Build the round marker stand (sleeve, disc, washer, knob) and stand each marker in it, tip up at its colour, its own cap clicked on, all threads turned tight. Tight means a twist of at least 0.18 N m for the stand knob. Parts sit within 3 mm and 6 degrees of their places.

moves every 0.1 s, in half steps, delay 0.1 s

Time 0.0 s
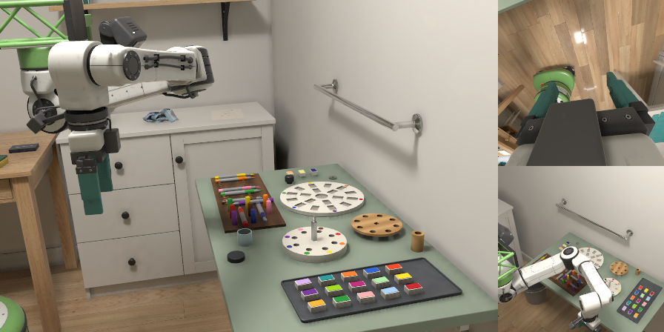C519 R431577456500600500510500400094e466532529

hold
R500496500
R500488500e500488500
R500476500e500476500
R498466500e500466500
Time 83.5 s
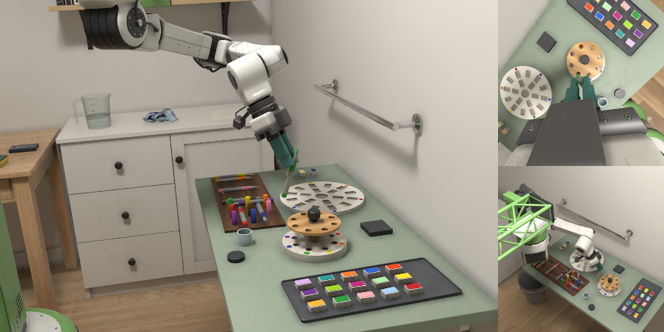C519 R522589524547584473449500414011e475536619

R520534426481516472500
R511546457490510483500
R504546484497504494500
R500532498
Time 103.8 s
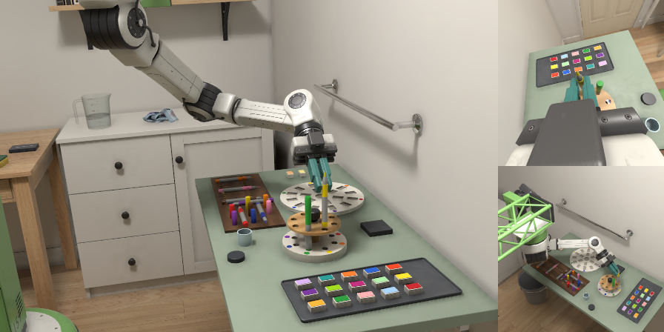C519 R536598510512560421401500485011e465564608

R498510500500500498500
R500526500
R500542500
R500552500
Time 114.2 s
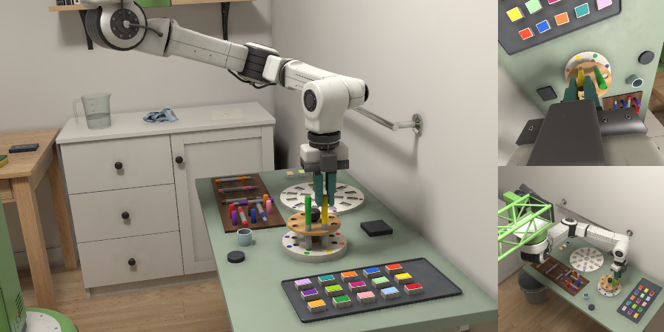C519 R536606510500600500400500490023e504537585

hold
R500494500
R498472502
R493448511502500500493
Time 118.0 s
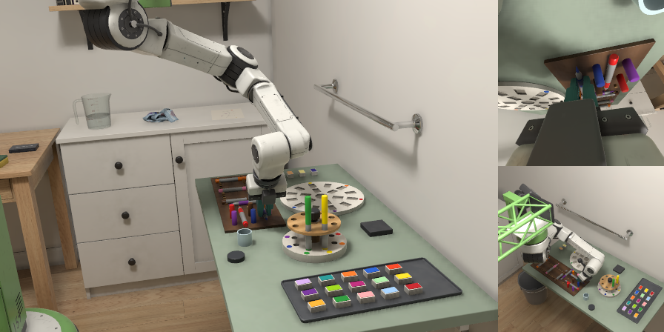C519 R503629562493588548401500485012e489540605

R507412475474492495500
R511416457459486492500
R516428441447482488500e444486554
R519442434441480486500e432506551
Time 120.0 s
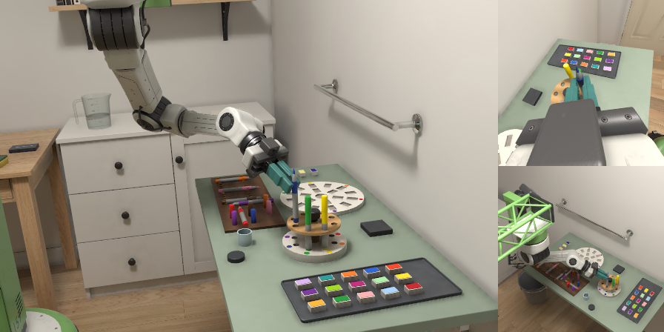C519 R520599516555548432422501438012e428572613

R500512500501500506500
R500518498
R498522500
R498516500
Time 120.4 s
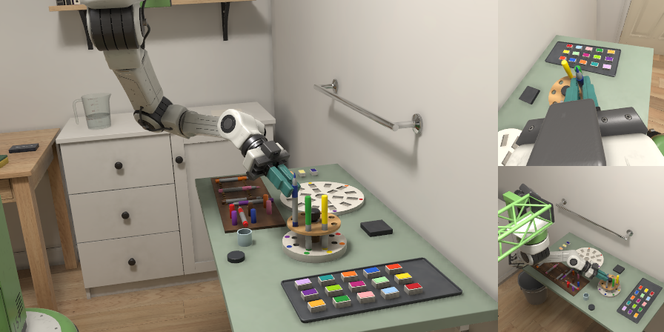C519 R520602516553550432422499438012e428572612

hold
hold
hold
R500520500
R500542500
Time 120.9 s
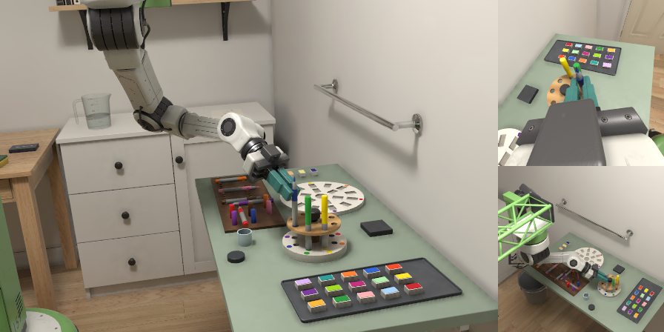C519 R520603516553550432422499438012e428572612

R500546500
R500538500
R500530500
R498524500
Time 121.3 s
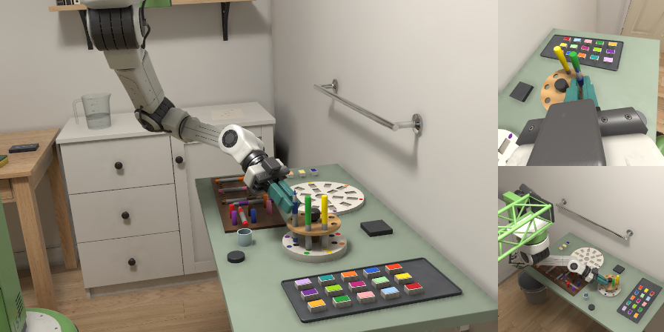C519 R520613516553550432422499438012e430572612

hold
hold
R500500500
hold
R500500500500500500510
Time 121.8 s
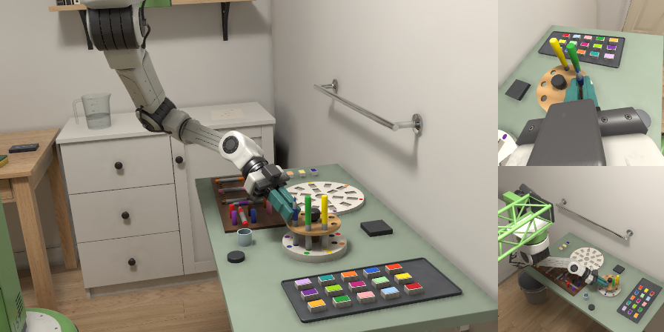C519 R520615516553550432422499438012e430572612

R500500500500500500508
hold
hold
R500494500
R500468500e490504497
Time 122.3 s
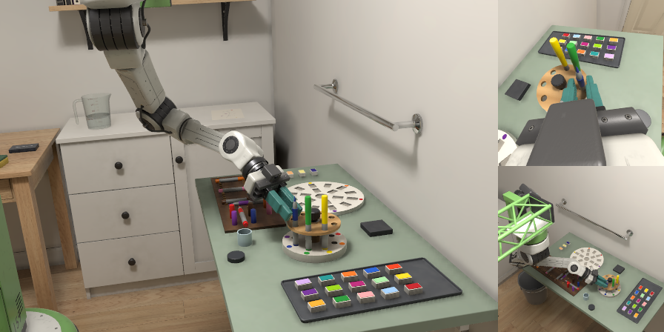C519 R520615516553550432422499438022e430572613

R498442502502502502500e490500499
R491432513509506507500
R479440530521514514500
R466474551534524522504
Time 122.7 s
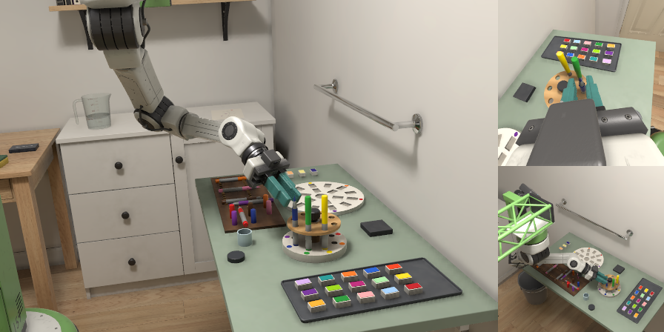C519 R519603518549555433420499440020e431568616

R457510566545530527500
R452530573553532528500
R451538577556534526500
R453544581556534522500
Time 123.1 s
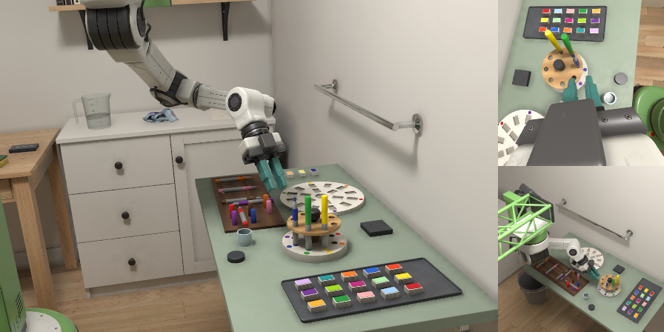C519 R509605532523583449409500459022e445549627

R455548584558534518500
R457552582559532514500
R462556574553530510500
R474554554540522506500
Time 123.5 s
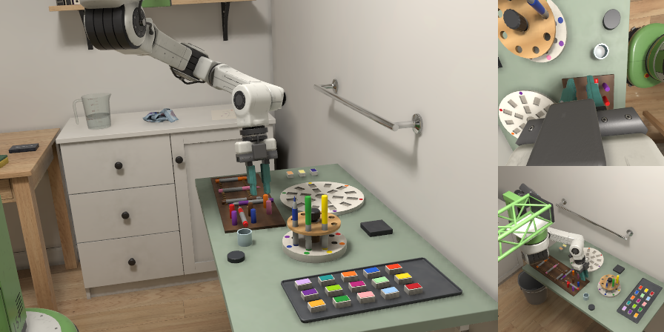C519 R500616550503599485402500482024e459537627

R484548533524512505500
R493528513510506503500
R498510504504502500500
hold
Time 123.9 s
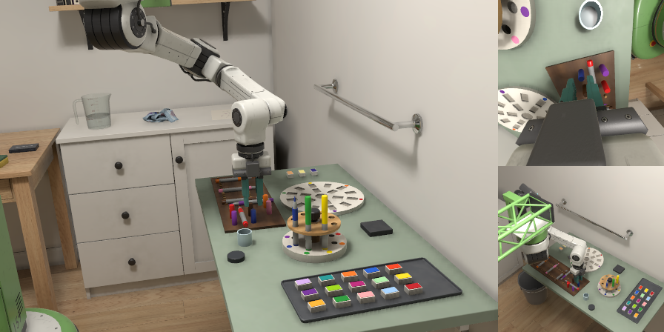C519 R497624556499600500400499491024e463537626

hold
R498516500
R496532498498500500500
R498538498
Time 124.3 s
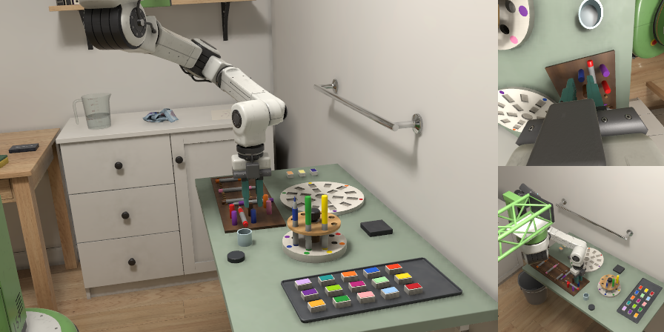C519 R496626556500600500400500491024e463539625

R500532500
R500520500
hold
hold
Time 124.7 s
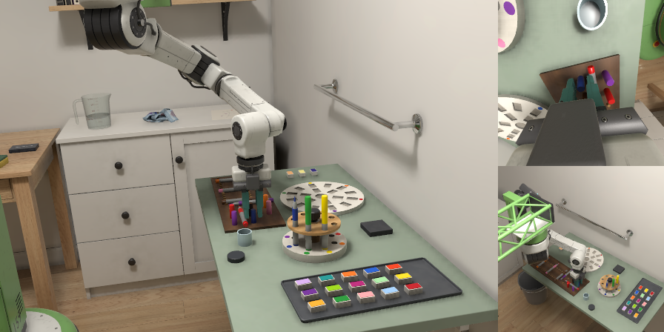C519 R496632556500600500400500491024e462542624

R498498500500500500477
hold
hold
hold
hold
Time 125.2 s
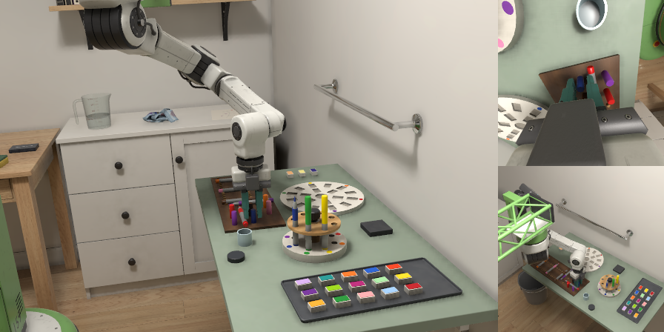C519 R496632556500600500400500491021e462542624

hold
hold
hold
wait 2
R502476498
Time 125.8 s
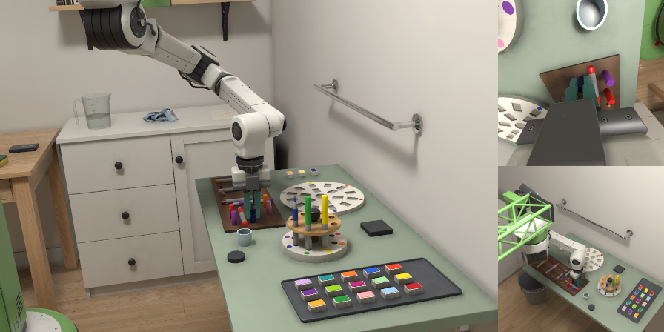C519 R496632556500600500400500491013e462542624

R505450492500498500500
R514434477500496500500
R525428458500492500500
R532426443500490500500
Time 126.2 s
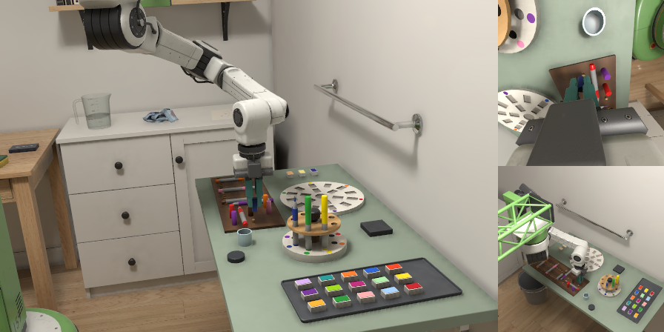C519 R499619551500600500401500487013e467537623

R539428434500488500500e573484462
R542432428500486500500
R544436426500486500500
R547442423500486500500
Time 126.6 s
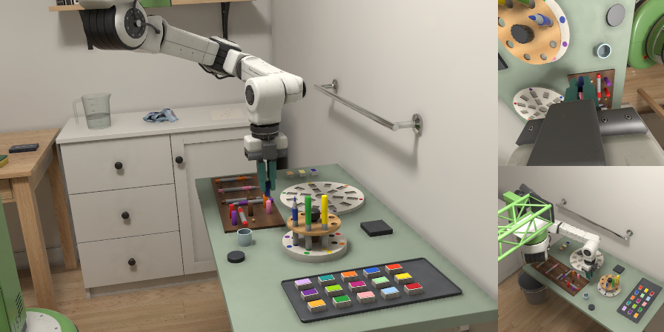C519 R508604536500600500403500477013e483535614

R547448421500486500500
R544458424500486500500
R539470434500486500500
R529494451500490498500
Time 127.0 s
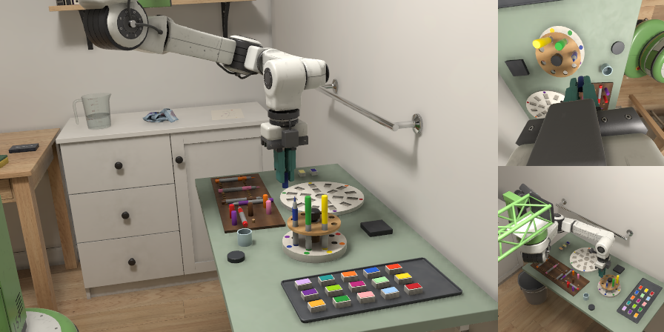C519 R518595520499600500406499467013e497534600

R518514468e519504470
R508514485500498500500
hold
hold
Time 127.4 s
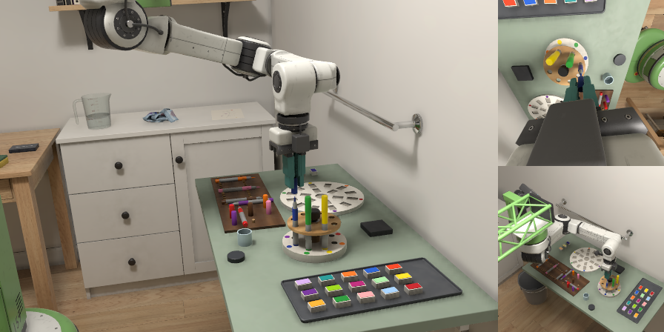C519 R521597516499600500406500465013e500534595

hold
R500506500498500500500
R500514500
R500526502
R500538502
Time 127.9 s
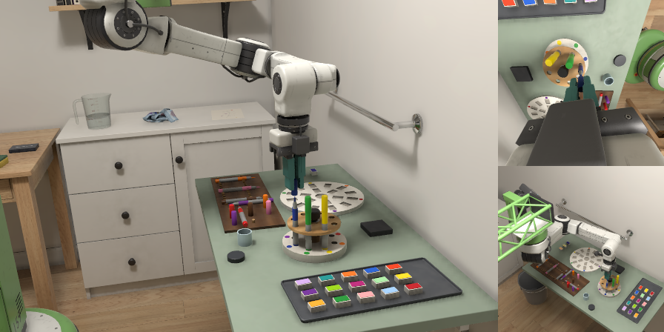C519 R521599516500600499406499465013e499536595

R500538500
R500530500
R500520500
R498516500
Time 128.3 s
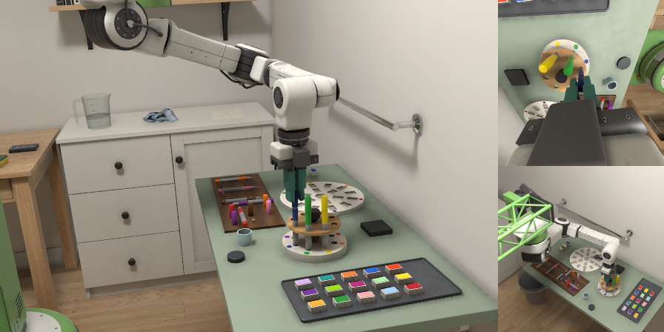C519 R521606516500600499406499465013e497540595

R498516500
hold
R498516502500500500500
hold
R500514500
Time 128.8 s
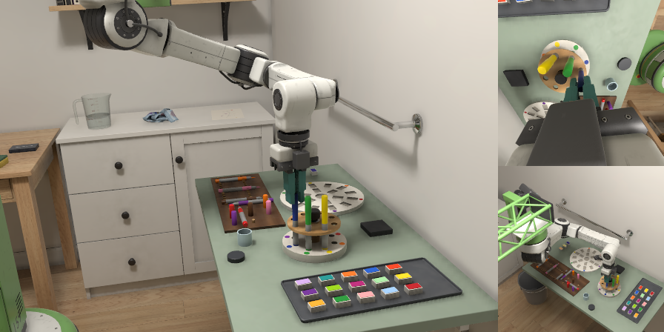C519 R521606516500600499406500465013e497540595

R500502500
R498490500
R498490500
R500492500
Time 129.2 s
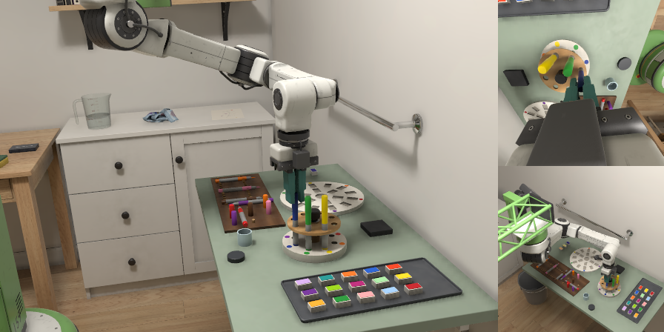C519 R521605516500600499406500465013e497539595

hold
hold
R500504500
R500508500500500500510e502496500
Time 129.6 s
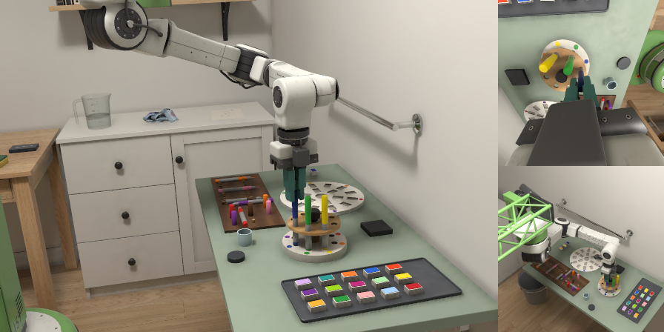C519 R521605516500600499406500465013e497539595

R498506500
R498502500
hold
hold
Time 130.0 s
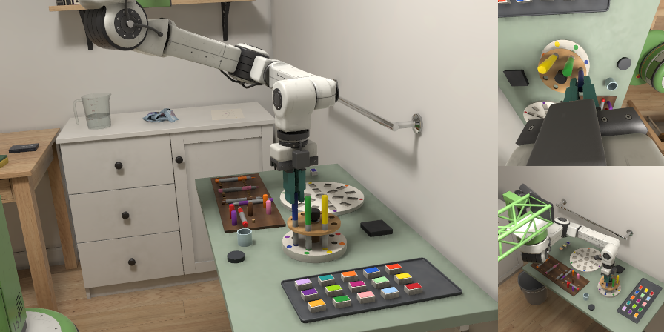C519 R521606516500600499406500465017e498539595

hold
R500496500
R500472502
R497448512502496500500
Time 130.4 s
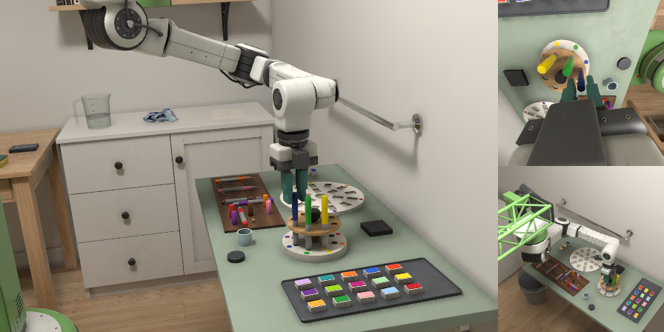C519 R520605516500600499406500465023e498538596

R489448549508486503500
R481462586513474507493
R476480610517466510500e459476562
R471498618519464512500e453478561
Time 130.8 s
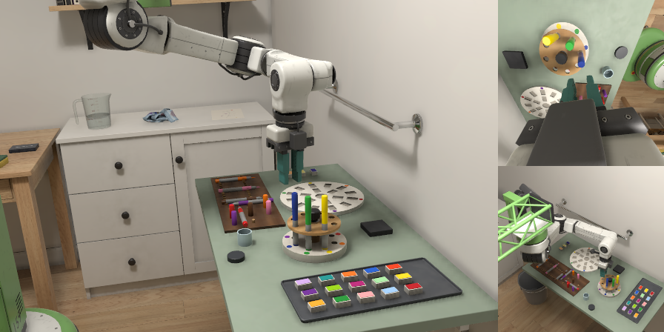C519 R518596529496600506412499452023e492532606

R471510620519462512500
R471514618519462514500
R469518617516464516500
R469520617516464516500e438492550
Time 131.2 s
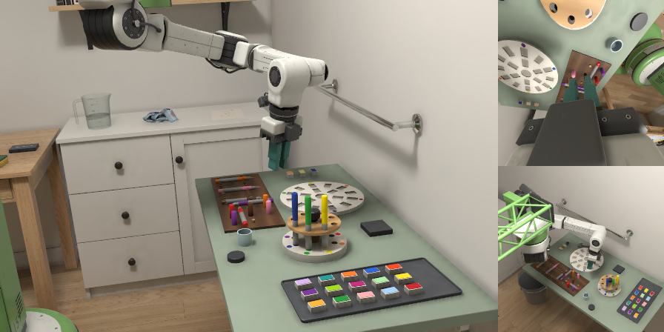C519 R511598554483597516429499430016e479531618

R469522615514462518500e441492542
R470524613512464517500
R470526611512464519500e448490533
R470528611510464519500e463474526
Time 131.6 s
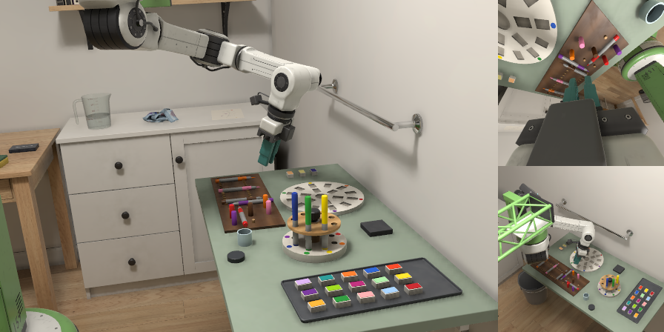C519 R504603579466592518451499413016e466529627

R472528610510464519500e465480522
R470528609508464519500e462498518
R470532607506466521500e469512511
R471534605504466521500e477516506
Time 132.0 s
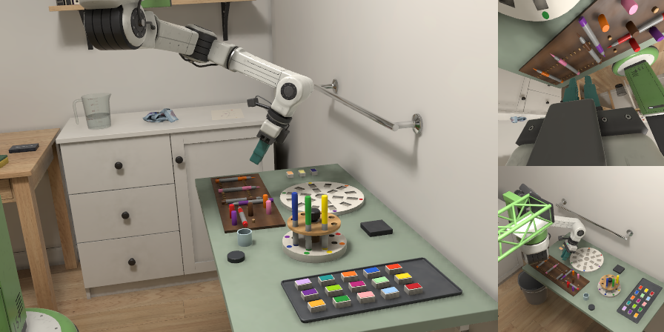C519 R497609603448585512477499403016e459528630

R473536604504464521500e488522499
R473538602502466518500e497526494
R476538592502470516500
R480538576500474514500
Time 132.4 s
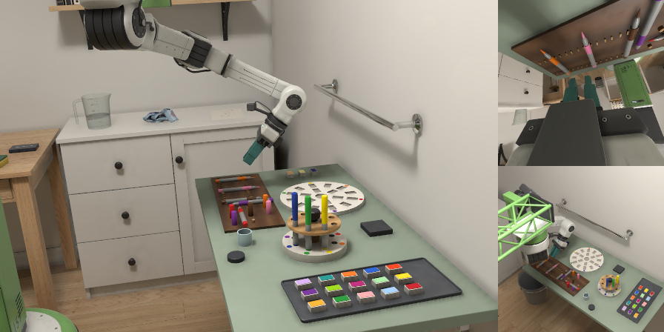C519 R491617626435576497503499400016e458533629

R486538555501482512500
R492536535501490508500
R498522516
R500508504500500500500
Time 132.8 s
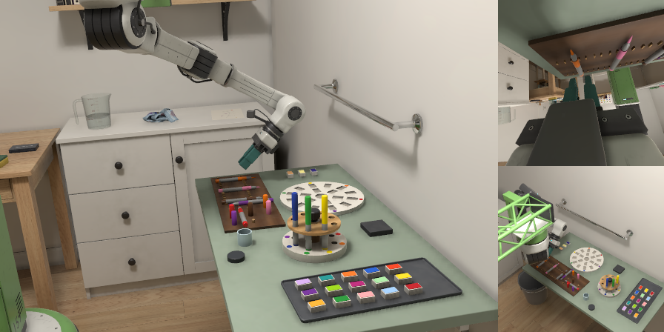C519 R488625637430570489516500401016e462540625

R502500498500500498500
R502500498
R500502500
R500516498
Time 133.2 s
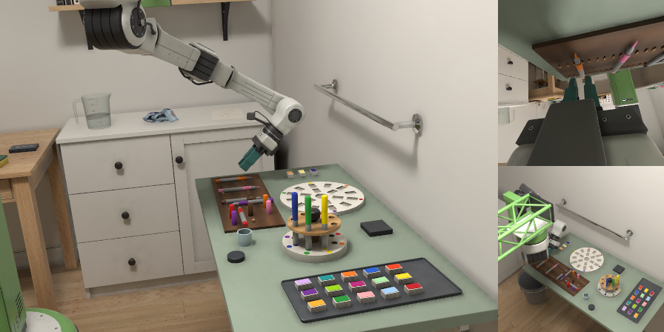C519 R488626637430571489516500401016e462540625

R502530498
R502536498
R500534500502500500500
R500520500
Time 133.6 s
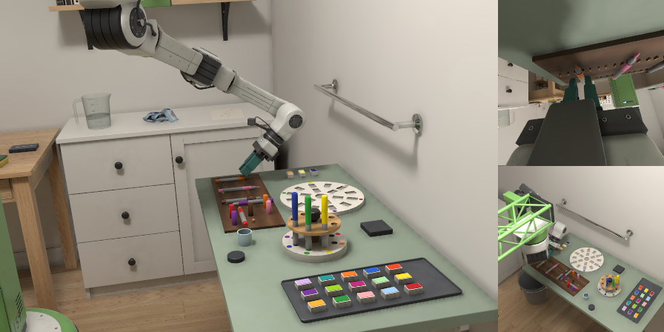C519 R489632636430571489516500401016e465545621

hold
hold
R500500500500500500484
hold
hold
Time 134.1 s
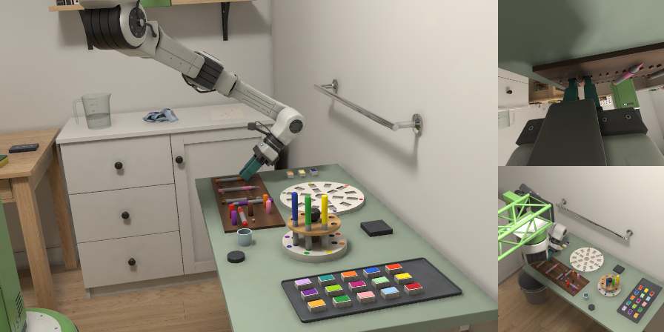C519 R489634636430571489516500401016e465545621

hold
hold
hold
hold
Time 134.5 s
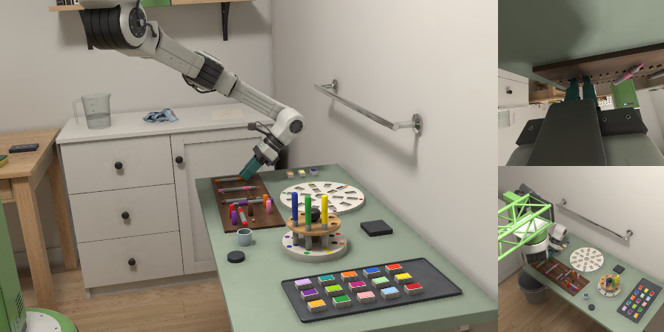C519 R489634636430571489516500401011e465545621

hold
R505476488500504496500
R511454473501508490500e468456537
R521448450502514480500
R532452429501518472500
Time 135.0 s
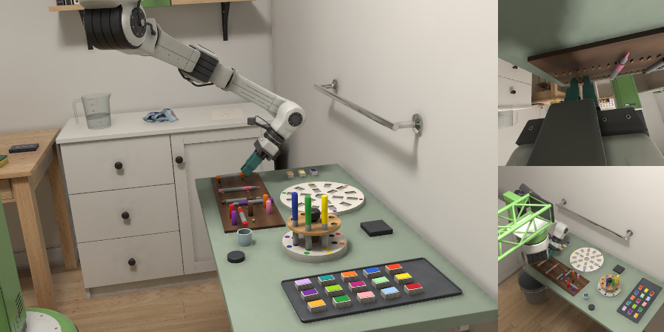C519 R491626631436576494509501400011e459538627

R542452412500522464500
R547452402498526462500e474464521
R549454397496528459500e486468515
R552456393494526459500e491478509
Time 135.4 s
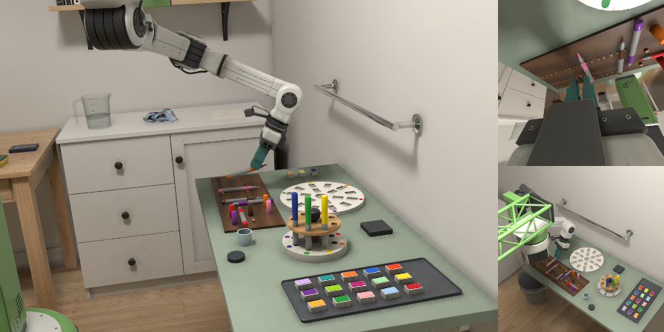C519 R501616611460591504490501400011e453530632

R552458393492526459500e498488504
R552458391490528459500e504492500
R550458389488528461500e508502497
R550458387486528460500e513506495
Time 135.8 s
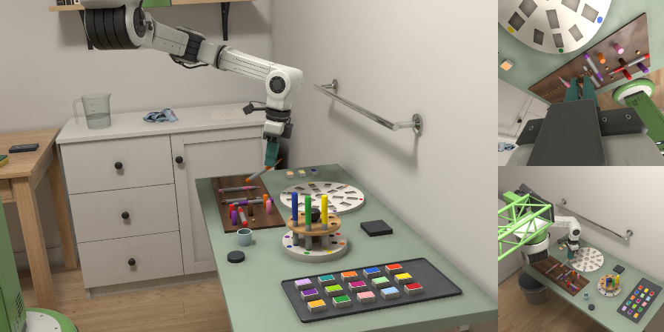C519 R513607587490599504471501404011e454528632

R550460387482530460500e515510492
R550460387482530462500e517516490
R551462385480528462500e522524484
R551464383478528463500e522530484
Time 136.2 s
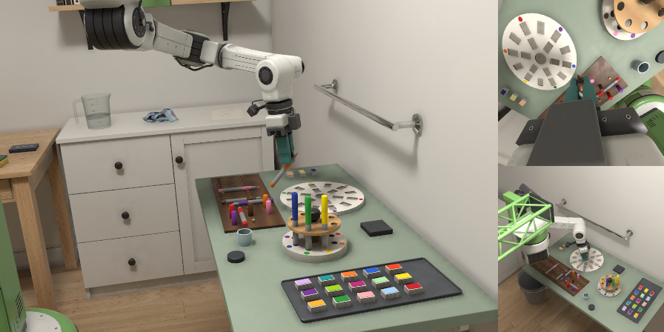C519 R524599562518598490450500413011e458531630

R549462381474528463500e522536478
R547464378474530465500e525540475
R547470378471530467500e526548469
R547476378469528469500e524554464
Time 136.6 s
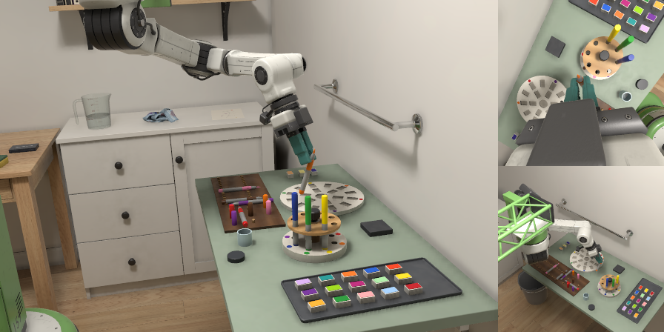C519 R534591536538586466432500426011e465540624

R542494392471526471500e518556462
R534514409474522477500e512556463
R520534444483514486500
R508546481
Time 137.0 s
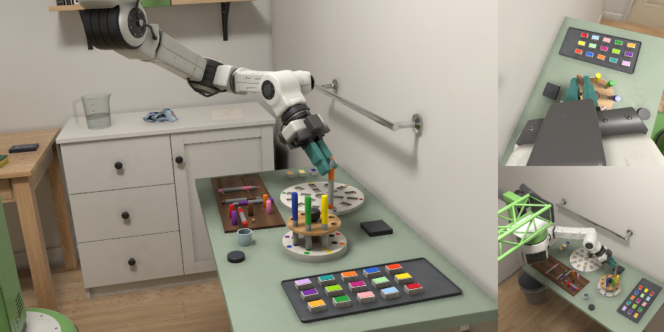C519 R542593517544571445422500438011e468551616

R500536500
hold
hold
hold
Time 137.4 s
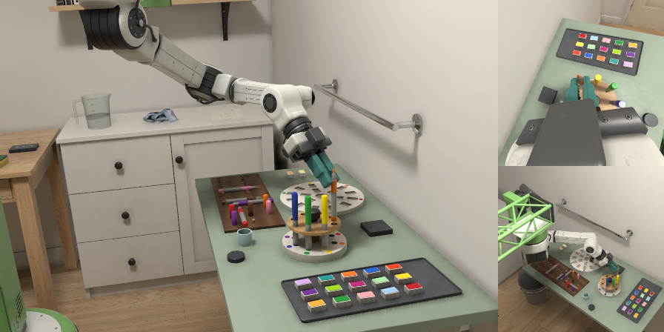C519 R542598517544571445421500438011e467553616

R502504502
R502512502498500500500
R500528500
R500544500
R500552500
